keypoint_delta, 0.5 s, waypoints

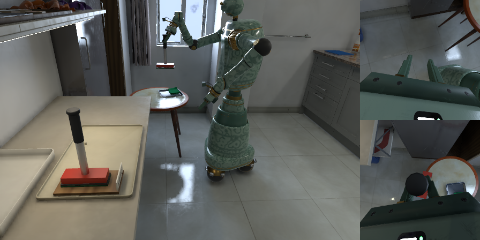R -115 286 1931, -51 84 -20, -37 -1 93, 29. L 155 597 1376, -52 82 23, 41 1 91, 40. Base. Camera 1427, 1 45 89, 100 -3 0

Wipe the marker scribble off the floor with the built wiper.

R500498499490500527511500473 L500500499500501501500501501 B549595561
